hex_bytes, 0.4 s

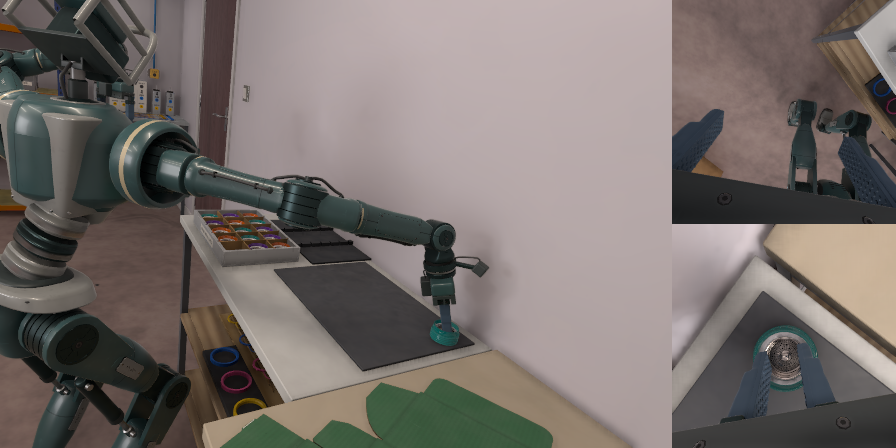R 318 458 846, 30 95 -6, -18 0 -98, 26. L -671 198 1382, 0 100 0, 90 0 -43, 110. Base. Camera 499, 4 30 95, 99 -15 0

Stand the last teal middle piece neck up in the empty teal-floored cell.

8148047B6800800800B10800800800800800800000800800800
